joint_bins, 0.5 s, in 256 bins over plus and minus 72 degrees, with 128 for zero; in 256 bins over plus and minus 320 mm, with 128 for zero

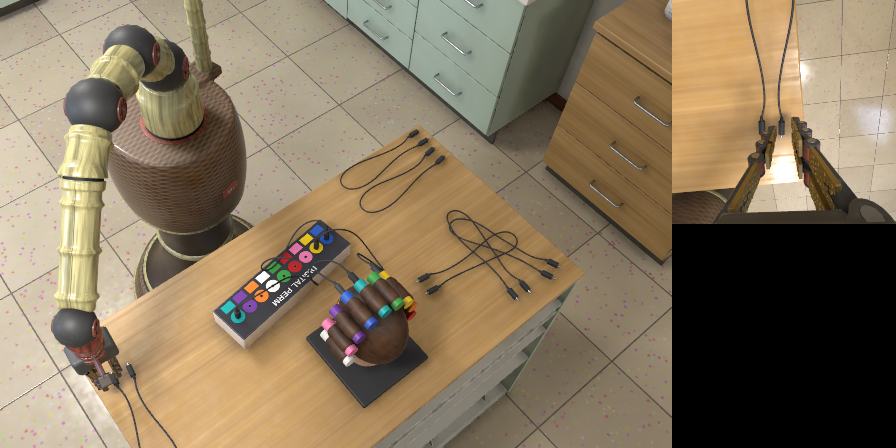R joints 60 39 24 66 -2 53 141, 374 -611 919, -4 2 -100, -35 -94 0, 24. Torso joints 260. Base. Camera 1103 -831 2437, -30 46 -83, 82 58 2

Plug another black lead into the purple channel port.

128 129 129 128 128 126 128 46 128 128 128 128
